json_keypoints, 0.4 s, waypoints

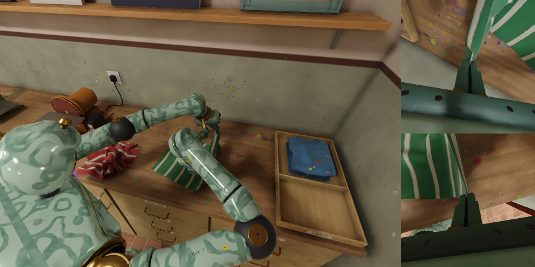R 496 -179 150, 32 -9 -94, 35 -91 21, 2. L 734 -73 147, 51 -18 -84, -32 87 -38, 2. Base. Camera 161 -432 738, 57 45 -68, 61 -79 -1
{"right": {"points": [457.8, -167.8, 262.9, 491.7, -168.7, 147.2, 499.6, -189.1, 151.9]}, "left": {"points": [672.1, -51.8, 248.0, 730.0, -63.4, 143.0, 737.2, -82.9, 151.5]}, "base": [0.0, 0.0, 0.000]}

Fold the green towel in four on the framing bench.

{"right": {"points": [457.5, -167.4, 263.1, 491.5, -169.2, 147.5, 498.8, -188.3, 151.9]}, "left": {"points": [672.3, -51.5, 248.2, 730.7, -63.5, 143.5, 737.6, -82.4, 151.7]}, "base": [1.9, -4.1, 0.000]}
